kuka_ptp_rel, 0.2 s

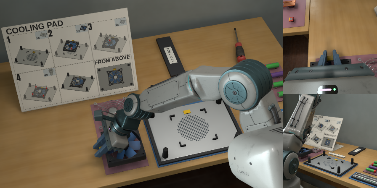R joints -33 43 26 99 32 24 95, 347 546 51, -17 57 -81, 95 30 1, 19. Torso joints 453. Base. Camera -353 355 1181, 64 5 -77, 7 -100 -1

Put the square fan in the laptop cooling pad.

PTP_REL {A1 1.11, A2 -4.04, A3 -0.87, A4 2.68, A5 1.83, A6 -0.87, A7 2.59}
GRIP(0.0)
